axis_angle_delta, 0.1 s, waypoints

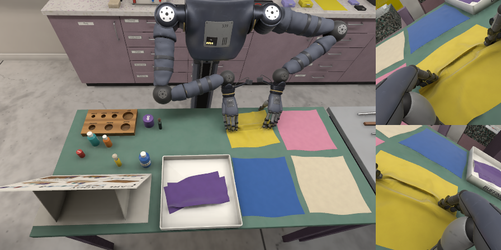R 358 95 16, 2 19 -98, 100 -3 1, 96, tips 15 -12 123, 21 103 125, 4 106 125, -13 107 122, -28 104 103. L 345 254 16, 1 -19 -98, -100 4 -2, 96, tips 15 12 123, 21 -104 125, 4 -106 125, -13 -107 122, -28 -104 102. Base. Camera 978 -198 826, -59 6 -80, 6 100 3

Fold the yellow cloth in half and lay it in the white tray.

right position: 0.3 -0.1 0.0; rotation: -0.23 -0.79 0.56 1.1; gripper: 9.0; thumb: 0.0 1.3 0.3; index: 0.0 -0.4 0.1; middle: 0.0 -0.4 0.0; ring: 0.0 -0.8 0.0; little: 0.0 -0.5 0.3
left position: 0.4 -0.3 0.0; rotation: 0.10 -0.62 0.78 1.3; gripper: 6.9; thumb: 0.1 -2.9 0.4; index: -0.1 1.5 0.3; middle: 0.0 0.9 0.0; ring: 0.0 0.7 0.0; little: 0.0 0.5 0.3
base: 0.0 0.0 0.0
